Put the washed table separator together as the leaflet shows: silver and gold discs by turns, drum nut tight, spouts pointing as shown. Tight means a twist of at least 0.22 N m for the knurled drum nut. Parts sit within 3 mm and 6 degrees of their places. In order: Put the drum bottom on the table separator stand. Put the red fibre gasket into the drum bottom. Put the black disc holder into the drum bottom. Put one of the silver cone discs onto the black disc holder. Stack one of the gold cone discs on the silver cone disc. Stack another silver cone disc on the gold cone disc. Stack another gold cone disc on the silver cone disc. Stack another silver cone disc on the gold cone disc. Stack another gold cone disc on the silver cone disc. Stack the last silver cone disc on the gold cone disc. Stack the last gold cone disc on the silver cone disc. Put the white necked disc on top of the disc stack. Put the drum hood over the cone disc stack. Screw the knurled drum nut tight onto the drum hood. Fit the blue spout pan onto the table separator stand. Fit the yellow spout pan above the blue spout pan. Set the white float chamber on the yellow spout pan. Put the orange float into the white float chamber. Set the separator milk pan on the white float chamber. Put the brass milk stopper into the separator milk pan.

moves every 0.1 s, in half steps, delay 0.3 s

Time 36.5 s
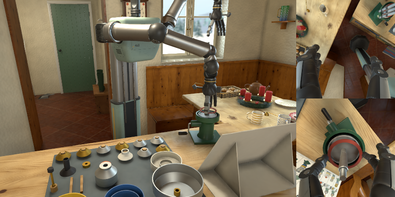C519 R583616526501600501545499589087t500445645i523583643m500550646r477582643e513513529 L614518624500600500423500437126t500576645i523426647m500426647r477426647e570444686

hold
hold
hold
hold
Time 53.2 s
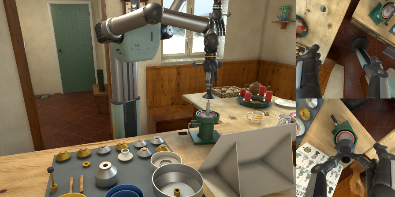C519 R582583525502600501545498589018t500482644i523577645m500518646r477577645e507490525 L614518624500600500423500437126t500576645i523426647m500426647r477426647e570444686

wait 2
R496514498501500502500
R496530498
R497536500501500502500
R498536501
R497540502
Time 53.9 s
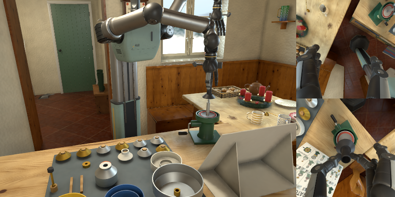C519 R582584525502600501545498589018t500482644i523577645m500518646r477577645e508491526 L614518624500600500423500437126t500576645i523426647m500426647r477426647e570444686

R496544501
R494552499
R494558499
R497554500
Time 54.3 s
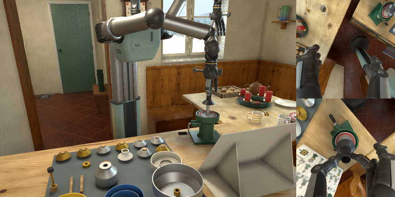C519 R582593525501600502545498589018t500482644i523577645m500518646r477577645e510497526 L614518624500600500423500437126t500576645i523426647m500426647r477426647e570444686

R497542500
R497528502
R497514502
R496502501
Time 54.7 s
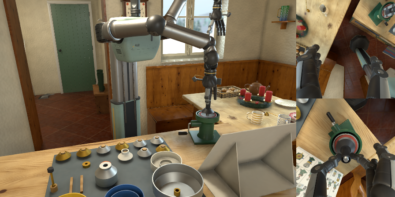C519 R582606524501600502546498589018t500482644i523577645m500518646r477577645e511505526 L614518624500600500423500437126t500576645i523426647m500426647r477426647e570444686

hold
hold
hold
Rt500509498i500502500m500487496r500502499
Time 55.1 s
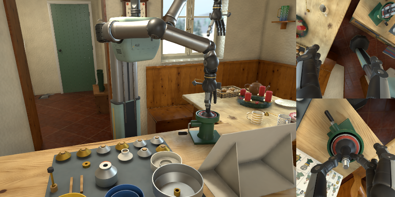C519 R582610525501600502545498589018t500482644i523577645m500518646r477577645e512508527 L614518624500600500423500437126t500576645i523426647m500426647r477426647e570444686

Rt500487504i500508496m500505502r500508495
Rt500451501i500517490m500546502r500515491
Rt500428489i500517490m500569493r500520488
Rt500430479i500516489m500566486r500517489
Rt500457482i500511491m500545480r500511491
Rt500476484r500505495
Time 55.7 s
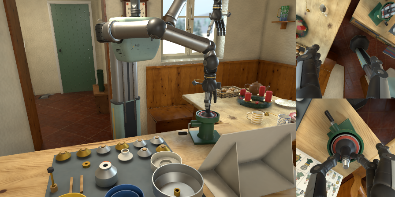C519 R582610525501600502545498589041t500469648i523585641m500528649r477584641e512508527 L614518624500600500423500437126t500576645i523426647m500426647r477426647e570444686

Rt500488491m500513491
Rt500492493m500506495
Rt500495495
R492492499t500506504i500496502m500497501r500500498
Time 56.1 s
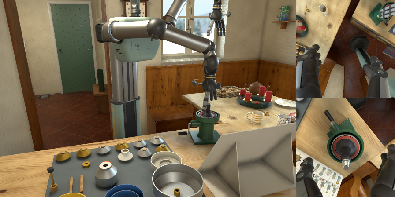C519 R582610525501600502545498589126t500405632i523601630m500596633r477599632e512508527 L614518624500600500423500437126t500576645i523426647m500426647r477426647e570444686

R479476496t500510508i500492505m500493504r500496501
R455470491t500512510i500490506m500490506r500491503
R422480484t500511509i500490507m500490507r500491505e447466438
R400500479t500511509i500489508m500489508r500491506e432474429
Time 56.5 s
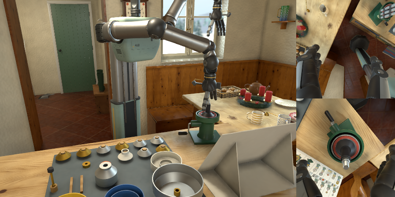C519 R582609525501600502545498589126t500399627i523601630m500601630r477599632e511507526 L614518624500600500423500437126t500576645i523426647m500426647r477426647e570444686

R393520476t500511508i500489507m500490507r500490507
R393538476t500512507i500489507m500489507r500489507
R400546479t500513505i500489506m500489506r500488507
R401554480t500513503i500489505m500488505r500488505
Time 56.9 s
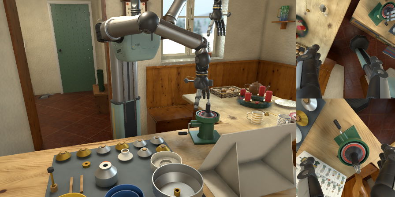C519 R568606521501600501546498589126t500412637i523589638m500589638r477589637e499500513 L614518624500600500423500437126t500576645i523426647m500426647r477426647e571444686

R405556482t500508502i500488503m500488503r500488503
R403558482t500502500i500490501m500490501r500490501e443526468
R405558482t500499500i500490500m500491500r500491500
R408560480t500499500i500491500m500491500r500491500e431546470
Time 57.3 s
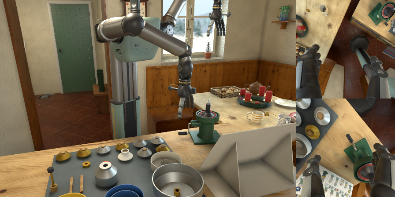C519 R546616517501600502546498589126t500426644i523576645m500576645r477576645e483504500 L614518624500600500423500437126t500576645i523426647m500426647r477426647e570444686

R411562480t500504500i500490500m500490500r500490500e429556474
R422558484498500501500t500508500i500489500m500489500r500489500e438556482
R443546488t500511500i500490500m500489500r500490500e451546490
R462532494t500511500i500495500m500495500r500495500
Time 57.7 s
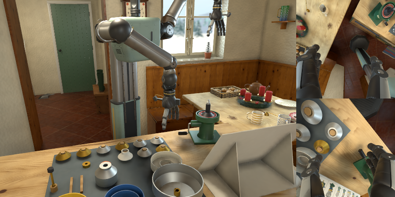C519 R526629513501600502546498589117t500428645i523562647m500563647r477562646e469511493 L614518624500600500423500437126t500576645i523426647m500426647r477426647e570444686

R482516496t500511500i500497500m500496500r500496500
R493508501t500510500i500498500
Rt500501500
Rt500504500i500495500m500496500r500495500
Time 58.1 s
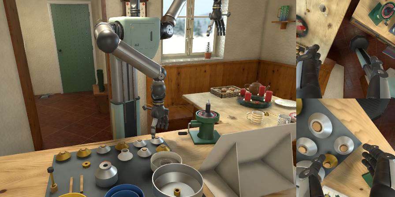C519 R513639510501600501546499589095t500438645i523551647m500551647r477551646e458520490 L614517624500600500423500436126t500576645i523426647m500426647r477426647e571444686

Rt500501499i500499500m500499500r500499500
Rt500505499r500501500
Ri500502500m500501500r500502500
Rt500503500m500501500
Rm500501500
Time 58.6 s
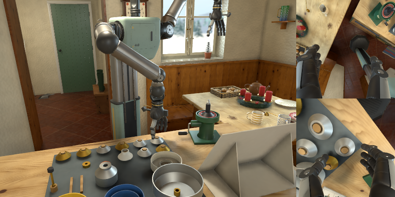C519 R512641510501600501546499589084t500446645i523547647m500548646r477547646e457521490 L614518624500600500423500437126t500576645i523426647m500426647r477426647e571444686

hold
hold
hold
R498500501
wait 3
R494520502502498499500
R491540502
R491548502
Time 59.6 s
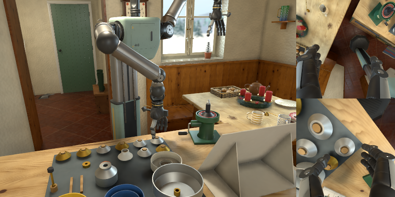C519 R512641510501600501546499589082t500449645i523549647m500549647r477549646e457521490 L614518624500600500423500437126t500576645i523426647m500426647r477426647e571444686

R496546501
R498530501e499534506
R498514501e492526503
Re494514502
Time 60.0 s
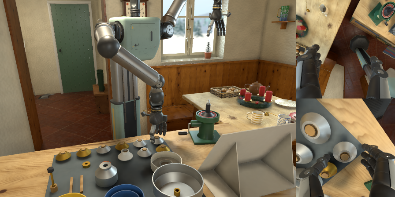C519 R511649510501600502545498589082t500449645i523549647m500549646r477549646e458526491 L614518624500600500423500437126t500576645i523426647m500426647r477426647e571444686

R498500501
hold
hold
hold
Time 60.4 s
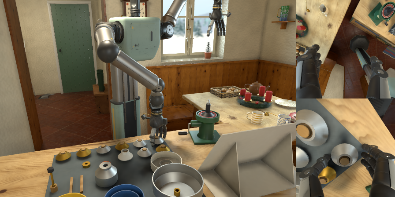C519 R512652510501600502545498589082t500449645i523549647m500549646r477549646e457531491 L614517624500600500423500437126t500576645i523426647m500426647r477426647e571444686

Rt500504500i500497500m500496500r500496500
Rt500505500i500495500m500495500r500495500
Rm500495500r500495500
Rt500503500i500495500m500495500r500495500
Rt500502500i500495500m500495500r500495500
Rt500502500i500495500m500495500r500495500
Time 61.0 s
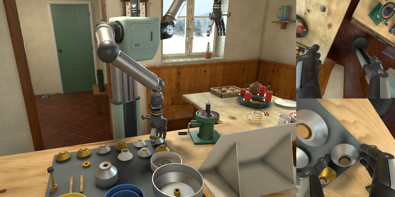C519 R512653510501600502545498589075t500452645i523546647m500545646r477545646e457531491 L614518624500600500423500437126t500576645i523426647m500426647r477426647e571444686

Rt500503500i500495500m500499500r500495500
Rt500498500i500495500r500495500
Ri500495500r500495500
Ri500495500r500495500
Rt500499500i500495500r500495500
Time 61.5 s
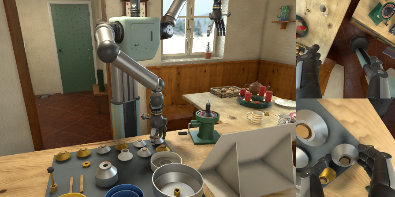C519 R512652510501600502545498589070t500454645i523539647m500542647r477539646e457531491 L614518624500600500423500437126t500576645i523426647m500426647r477426647e571444686

Ri500495500r500495500
Ri500495500r500495500
Ri500495500r500501500
Rt500504500i500499500m500499500r500499500
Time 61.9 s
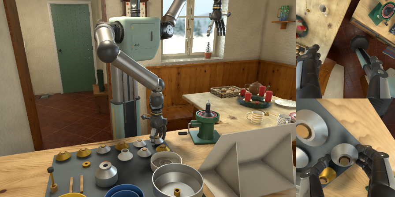C519 R512652510501600502545498589072t500452645i523534647m500542647r477533647e457531491 L614518624500600500423500437126t500576645i523426647m500426647r477426647e571444686

Rt500507500m500497500
Rr500498500
Ri500498499
Ri500496499r500496499
Rm500498500
hold
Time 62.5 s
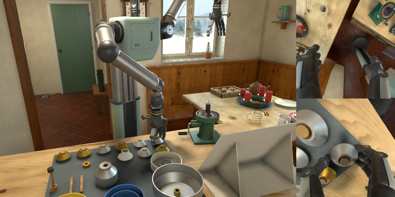C519 R512652510501600502545498589069t500453645i523533647m500540647r477533647e457531491 L614518624500600500423500437126t500576645i523426647m500426647r477426647e571444686

R497488500
R497466500
R503440500
R510416503
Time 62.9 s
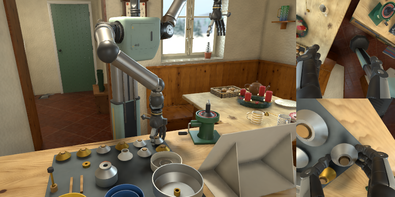C519 R512652510501600502545498589069t500453645i523532647m500540647r477532646e457531491 L614518624500600500423500437126t500576645i523426647m500426647r477426647e571444686

R525404509e511444494
R543402513e530442500
R559410515
R571414516
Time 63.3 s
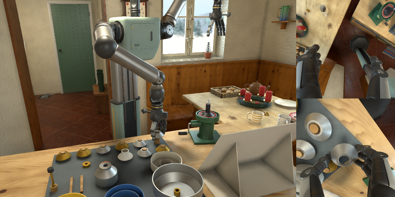C519 R513641510501600502545498589069t500453645i523532647m500540647r477532646e455525490 L614518624500600500423500437126t500576645i523426647m500426647r477426647e571444686

R575422518
R580426519
R584430521
R584434521e578450538
